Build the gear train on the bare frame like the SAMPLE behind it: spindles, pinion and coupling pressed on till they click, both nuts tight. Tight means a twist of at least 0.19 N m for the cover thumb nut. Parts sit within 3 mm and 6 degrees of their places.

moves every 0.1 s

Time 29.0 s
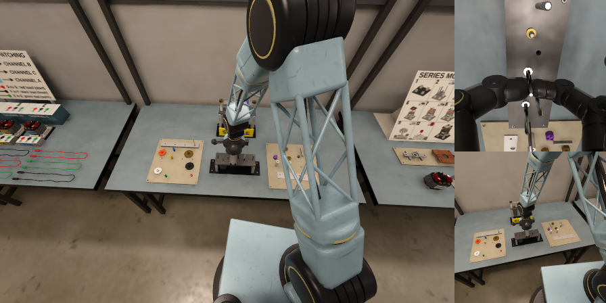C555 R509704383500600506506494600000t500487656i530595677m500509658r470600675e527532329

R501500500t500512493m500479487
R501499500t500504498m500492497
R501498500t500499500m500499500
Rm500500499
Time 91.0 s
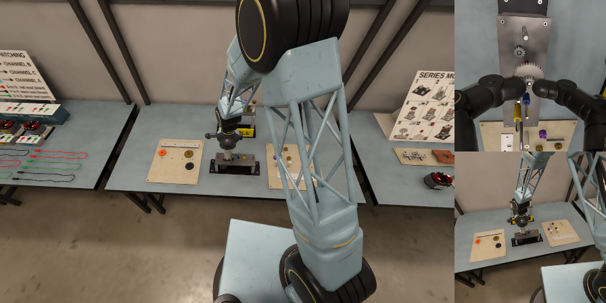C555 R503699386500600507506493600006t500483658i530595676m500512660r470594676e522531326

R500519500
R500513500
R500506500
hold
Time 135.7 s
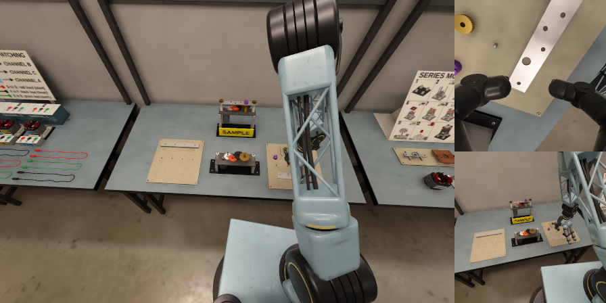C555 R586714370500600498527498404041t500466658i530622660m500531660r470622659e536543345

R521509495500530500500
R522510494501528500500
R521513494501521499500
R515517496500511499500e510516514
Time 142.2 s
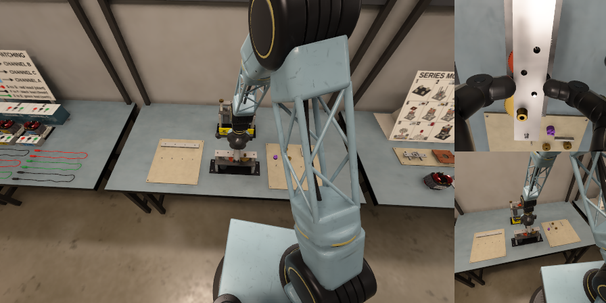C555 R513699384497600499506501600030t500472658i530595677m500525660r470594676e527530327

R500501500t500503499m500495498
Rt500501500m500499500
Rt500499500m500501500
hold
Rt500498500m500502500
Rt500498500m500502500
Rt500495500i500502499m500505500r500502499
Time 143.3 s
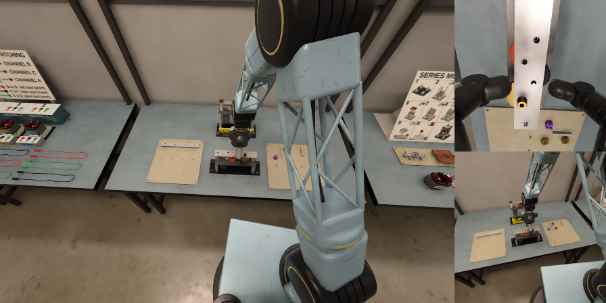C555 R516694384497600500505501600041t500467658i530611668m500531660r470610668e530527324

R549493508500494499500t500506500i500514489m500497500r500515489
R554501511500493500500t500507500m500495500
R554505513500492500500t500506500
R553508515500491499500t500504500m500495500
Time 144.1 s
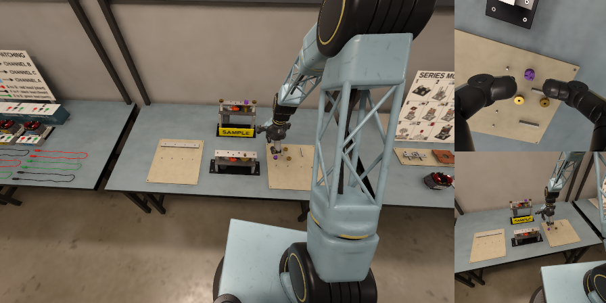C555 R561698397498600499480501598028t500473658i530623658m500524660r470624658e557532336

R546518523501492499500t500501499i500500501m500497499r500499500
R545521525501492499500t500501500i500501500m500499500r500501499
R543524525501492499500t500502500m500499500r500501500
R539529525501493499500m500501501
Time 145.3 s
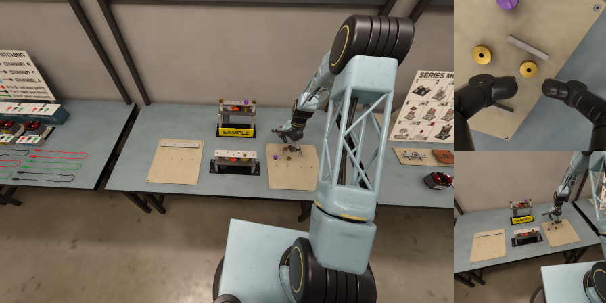C555 R589720413500600500464500593026t500474658i530625657m500523660r470625657e576553353

R500517499500499500500
R500520500e501514509
R500516500t500502500m500498500e500511507
R499510499t500505500m500495500e500507505
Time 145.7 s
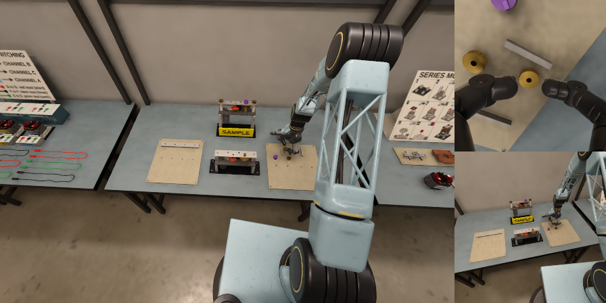C555 R589728413500600499463501593026t500474658i530625657m500523660r470625657e577559357

R500504500e500503502
R500501500t500504500m500495500e500501501
Rt500504500m500495500
Rt500500499m500497498
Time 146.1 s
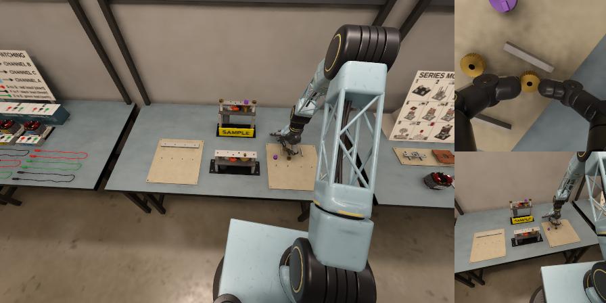C555 R589729413500600500463500593018t500478658i530625657m500519661r470625657e577559358

Rt500503497i500497503m500492496r500497503
R500499500t500506495i500493506m500487492r500493506
R499490500t500508495i500491508m500487493r500491507
R497478498t500510495i500492507m500486493r500492506
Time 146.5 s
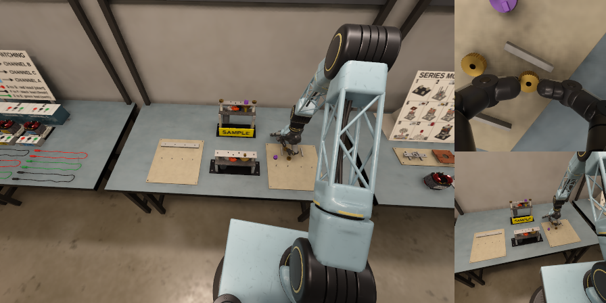C555 R589728413500600500463500593017t500477658i530619662m500518660r470619662e576558357

R486469492500497501500i500492506r500492506
R475466486500494501500i500492506r500492505
R467468483500492500500i500494504r500492505
R461472482499490500500i500495504r500492505
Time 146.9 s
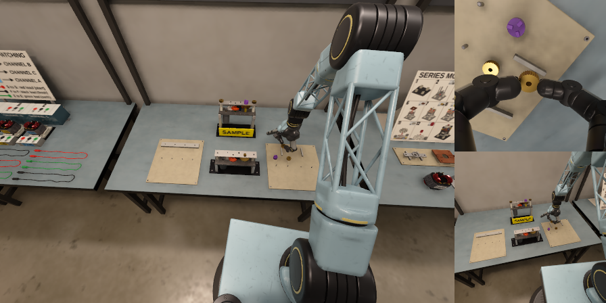C555 R579714408500600501456499590017t500478658i530610669m500518660r470609669e571546348

R459475482499490500500i500497502r500492505
R458476482499490500500i500498501r500492505
R456478482499489500500
R456479483500488500500
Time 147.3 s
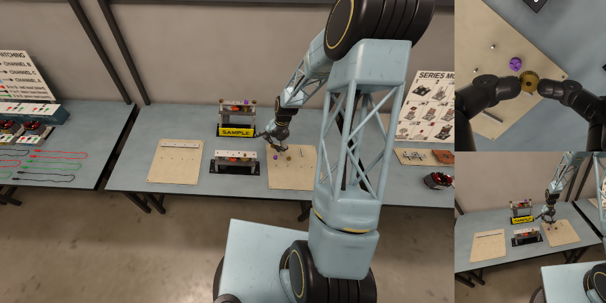C555 R561703400500600500442500581017t500478658i530604673m500518660r470600674e561536340

R455480484500488500500e476483481
R454481485499488500500e476486482
R453482486499488500500e479488483
R454483487499489500500e481489484
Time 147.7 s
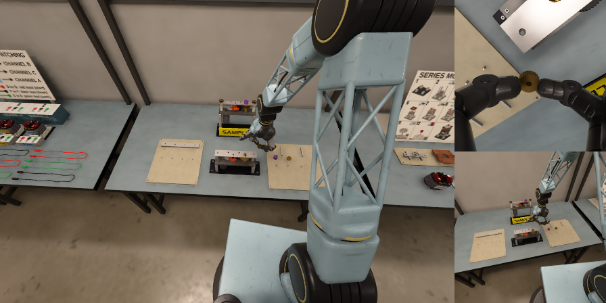C555 R541695394500600500428500569017t500478658i530601674m500518660r470599675e551529331

R454483487499489501500e482490485
R453484488499488501500e483491487
R452485490500488500500e483493488
R451486491500489500500e482495490
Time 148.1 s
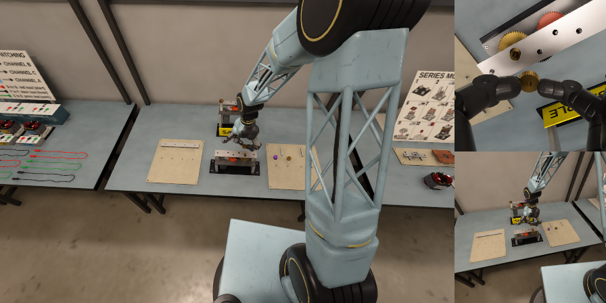C555 R520688388500600500417500556017t500478658i530601674m500518660r470599675e543525325

R450488492499490500500
R450490493499491500500
R451495495500492501500
R453499496500493501500
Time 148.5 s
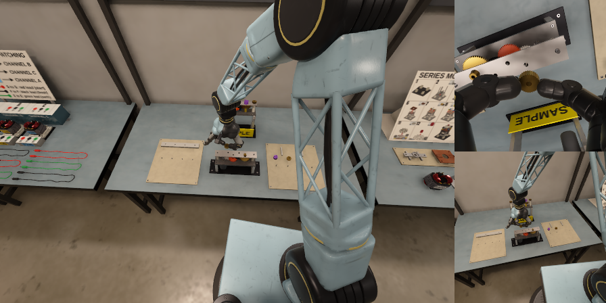C555 R499684385500600499410500543017t500478658i530601674m500518660r470599675e535525323

R468508498
R484515500500498500500
R496513500
R500504500
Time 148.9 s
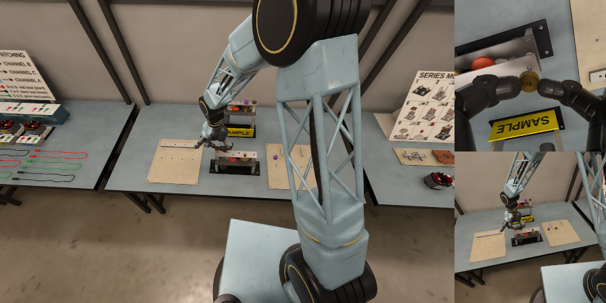C555 R489688385501600499408501539017t500478658i530601674m500518660r470599675e529529326

hold
hold
R500506501
R500512500
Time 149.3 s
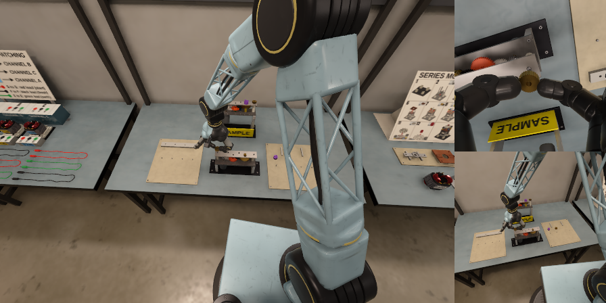C555 R489689385500600499408501539017t500478658i530601674m500518660r470599675e529529327

R500513500
R500509500
R500506500
R500506500500501500500
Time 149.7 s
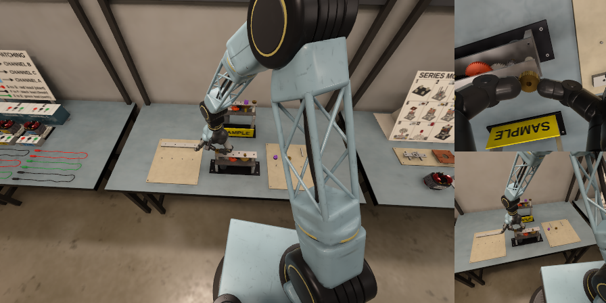C555 R489694385500600499408501539017t500478658i530601674m500518660r470599675e527531329

R500504500500506500500
R500501500500513500500
R500500500501527500500
R500500500500541500500
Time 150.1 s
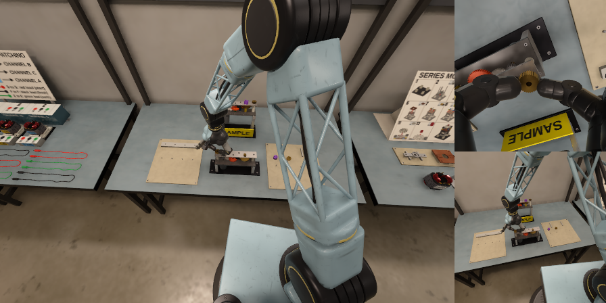C555 R489695385500600499419500559017t500478658i530601674m500518660r470599675e524532328

R500500500500547500500
R500500500500548500500
R501500500500548500500
R501500500500548500500
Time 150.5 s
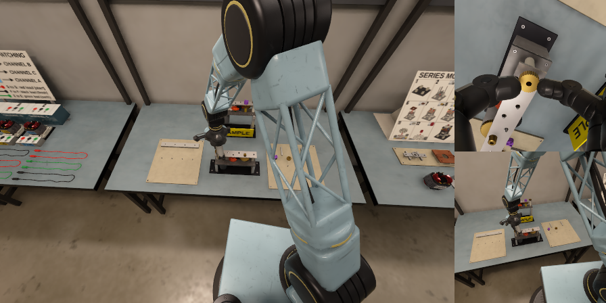C555 R489695385499600499479501598017t500478658i530601674m500518660r470599675e517532324

R501500500500548500500
R501500500500547499500t500508496i500505497m500489495r500499500
R501500500500547499500t500503499i500502499m500496499
R501500500501544499500t500499500i500501500m500501500r500501500
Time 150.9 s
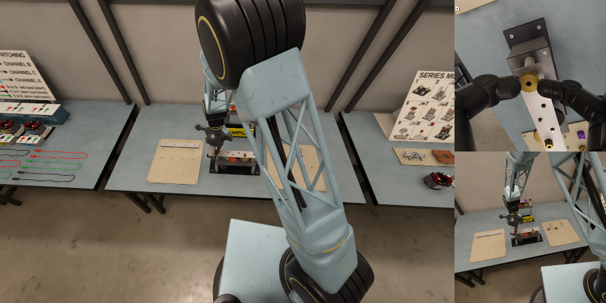C555 R490695385499600499549501587017t500478658i530603674m500518660r470598675e508533320

R500496500504527497500r500501500
R501492499507509494500t500499500i500499501m500502500
R507493498509501492500t500498500i500499501m500502500
R514495499509499491500t500496500i500509494m500505500r500510494
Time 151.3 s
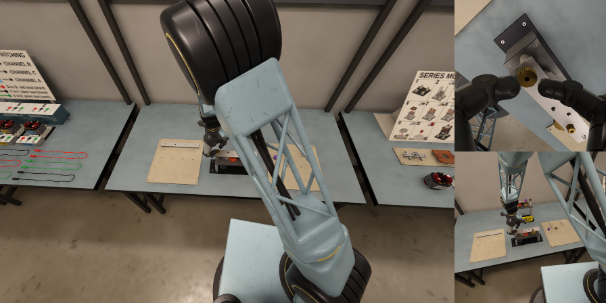C555 R491693385507600507569490572019t500477658i530602674m500519660r470599675e499532311

R516498504506499494500t500497500r500514491
R515500507i500514490r500514491
R511501506i500511492r500513490
R504501502500499499500i500511491r500513490
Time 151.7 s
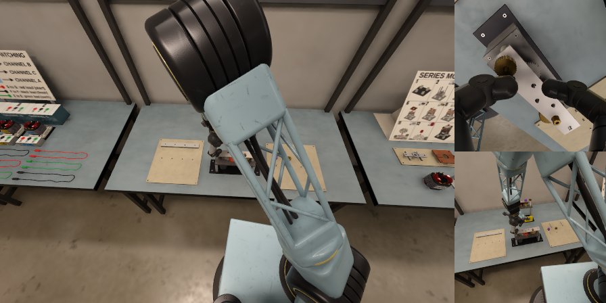C555 R497692387512599512568483571026t500474658i530614666m500523660r470614666e497532309

R499500499i500510492r500510492
Rt500501500i500507494
Rr500502498
R500505500i500501499
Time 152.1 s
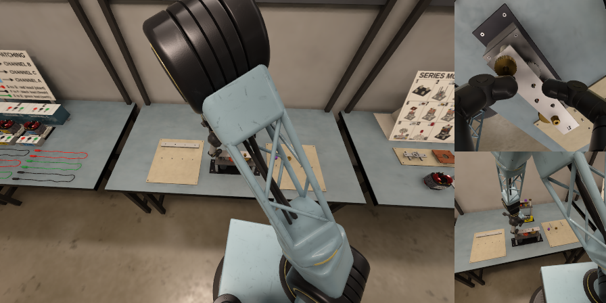C555 R497692387512598513567482572026t500474658i530623658m500523660r470624658e496532309

R498509499i500502498r500501499
R493507498500497500500
R488505499500493500500t500498502
R483504502501491500500t500496503
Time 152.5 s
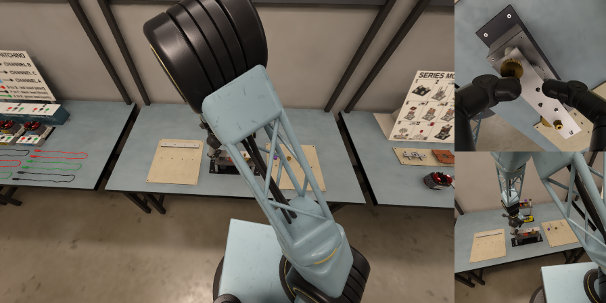C555 R494694387511599513564483575022t500478655i530623659m500523660r470624657e496533310

R482503507501491500500t500494504
R487504512500492499500
R492504515500492500500t500493505
R498504516500491500500t500493505
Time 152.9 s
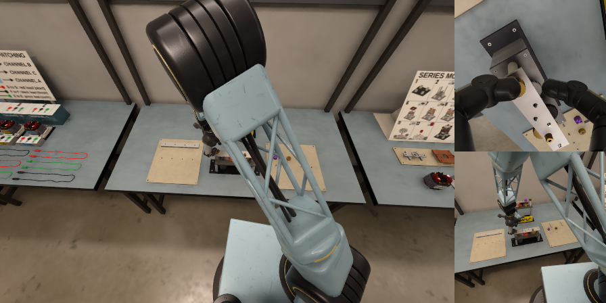C555 R489694391509599514553483583023t500477656i530623659m500523660r470624657e496534313

R505504516501491500500t500493505
R511504512501492500500t500494505
R515505506501492500500t500495505
R515506498501491499500
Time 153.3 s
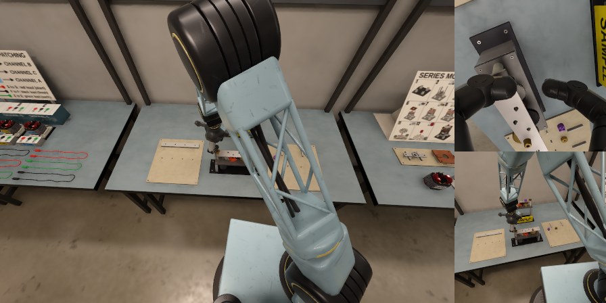C555 R492694396507599515542483589027t500473657i530623659m500523660r470624657e502534317

R514506490501491499500
R508506485501491500500
R503506484501491499500
R496506486501490499500t500494505
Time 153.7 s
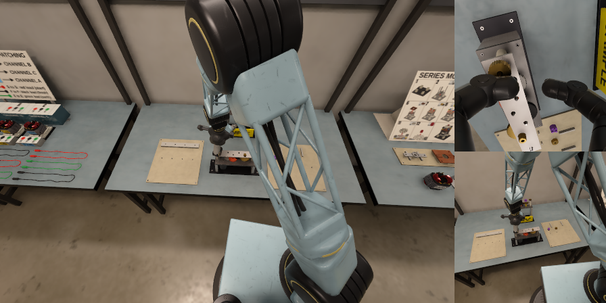C555 R495694391505599516531483594025t500476657i530623659m500523660r470624657e506531316

R490506487501490499500t500493505
R486505492501491500500
R482506497501491500500
R482506504501491499500t500491506
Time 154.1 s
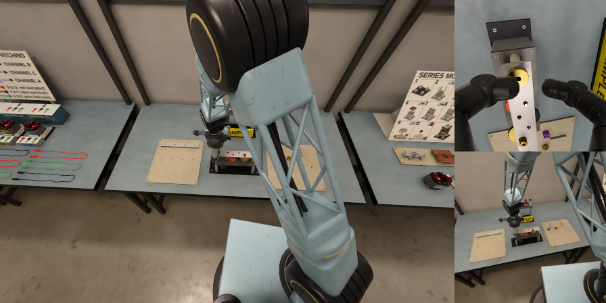C555 R490694388502599517517483597024t500476657i530623659m500523660r470624657e507530315

R485506509500492499500
R490506514500492500500
R497506517501491500500
R505507515502491500500
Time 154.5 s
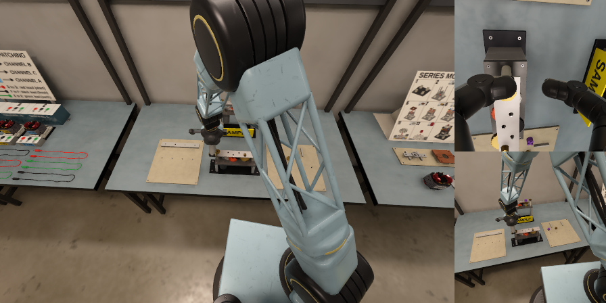C555 R485693393501599516504484599028t500472659i530623659m500523660r470624657e508532319

R511507511501491501500
R514508505501491501500t500496504
R517508499501491500500t500496504
R513507490502491500500t500495504
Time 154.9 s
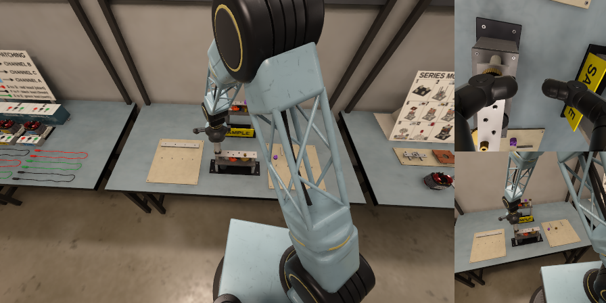C555 R490694396498599516491484598026t500474658i530623659m500523660r470624657e515531323

R508507486502491500500t500495504
R502507484501491500500
R497506484501491500500t500493505
R491506486501491500500t500492505
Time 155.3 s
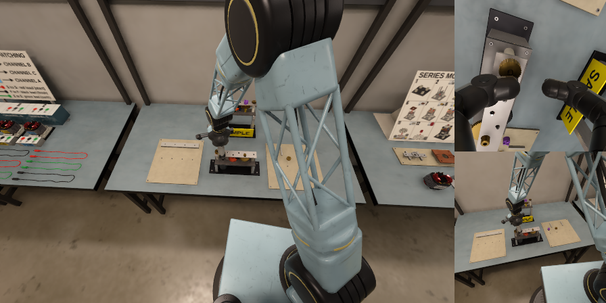C555 R491694390496599517479483596024t500476657i530623659m500523660r470624657e519529322

R486506489501491500500t500491505
R482506495501491500500
R482507501500491500500
R485507507500492501500t500492505
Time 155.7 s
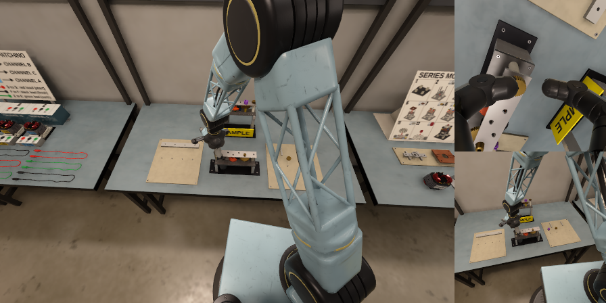C555 R485694388494599516466483592026t500474658i530623659m500523660r470624657e518529322

R489507512501492501500
R496507516501491501500
R503507515501491501500t500496505
R510507512501491501500
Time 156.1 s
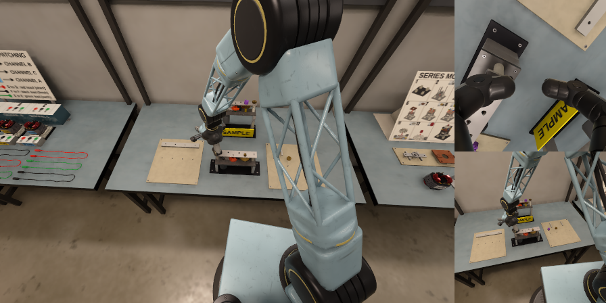C555 R483694394492599514454484587029t500471658i530623659m500523660r470624657e522531327

R515508505501491501500t500497504
R516507498501491501500t500496504
R514507492501491501500t500495504
R509507487501491501500
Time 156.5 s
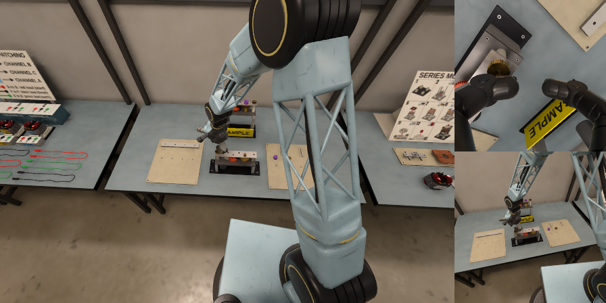C555 R488694394490599513443484581025t500476658i530623659m500523660r470624657e529531329

R505506484501491501500
R498506482501491501500t500492505
R492506483501491501500
R486506487500491501500t500492505
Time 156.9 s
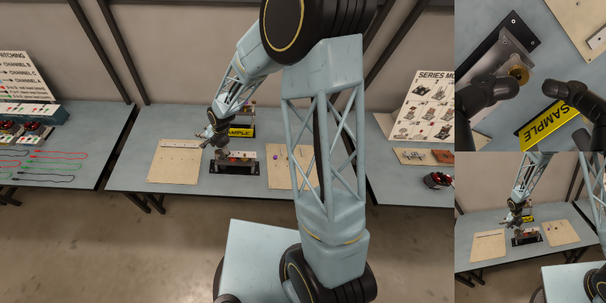C555 R487694388488598513433483572025t500475658i530623659m500523660r470624657e532529328

R483507492500491501500t500492505
R483507500500491501500
R484507506501491501500
R489507512501492501500e499510511
